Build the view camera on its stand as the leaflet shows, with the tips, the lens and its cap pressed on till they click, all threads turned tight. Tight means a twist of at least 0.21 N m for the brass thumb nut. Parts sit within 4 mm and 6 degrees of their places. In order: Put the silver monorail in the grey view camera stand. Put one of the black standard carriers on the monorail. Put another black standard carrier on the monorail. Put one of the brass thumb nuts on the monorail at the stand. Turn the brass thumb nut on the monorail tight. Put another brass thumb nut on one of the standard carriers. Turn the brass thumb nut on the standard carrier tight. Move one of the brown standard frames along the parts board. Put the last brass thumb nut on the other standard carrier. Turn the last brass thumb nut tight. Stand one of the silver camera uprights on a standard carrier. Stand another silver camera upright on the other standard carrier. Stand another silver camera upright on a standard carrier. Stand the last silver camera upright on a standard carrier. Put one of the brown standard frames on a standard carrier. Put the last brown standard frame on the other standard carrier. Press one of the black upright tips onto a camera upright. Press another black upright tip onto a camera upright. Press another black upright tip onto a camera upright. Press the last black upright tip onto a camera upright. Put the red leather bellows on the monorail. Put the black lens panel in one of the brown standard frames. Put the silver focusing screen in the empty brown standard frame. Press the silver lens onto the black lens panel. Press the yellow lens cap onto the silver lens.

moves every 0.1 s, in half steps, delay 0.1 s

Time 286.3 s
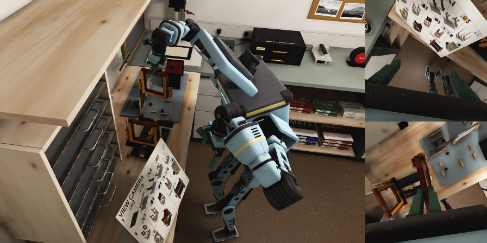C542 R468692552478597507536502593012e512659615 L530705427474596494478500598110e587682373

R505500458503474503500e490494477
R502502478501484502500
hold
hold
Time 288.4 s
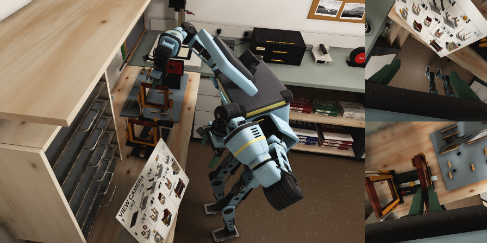C542 R468712546475597505524501597012e507666615 L530705427474596494478500598110e587682373

R502554501
R502554501
R500546500
R500540500
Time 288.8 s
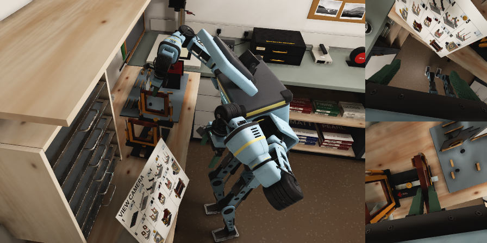C542 R468722546475597505524501597012e506670616 L530705427474596494478500598110e587682373

R500530500
R502522501
R502510501e501498498
hold
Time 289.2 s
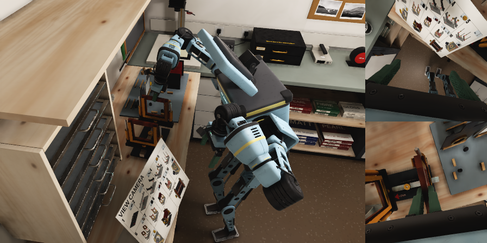C542 R468730546475597505525501597012e504673617 L530705427474596494478500598110e587682373

hold
R500502500501500498525
hold
R500500500500500500500
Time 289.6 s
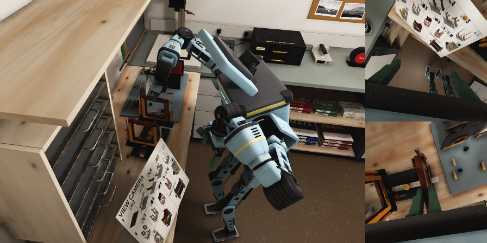C542 R468730546476597506525500597024e504673616 L530705427474596494478500598110e587682373

hold
R500496500
R500482500
R500464500
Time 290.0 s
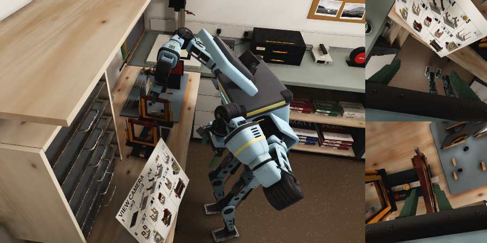C542 R468730546476597506524501597037e505672616 L530705427474596494478500598110e587682373

R502448509500508500500
R505444522502518499500
R509464554504540499500
R512490582504558501500e532492537
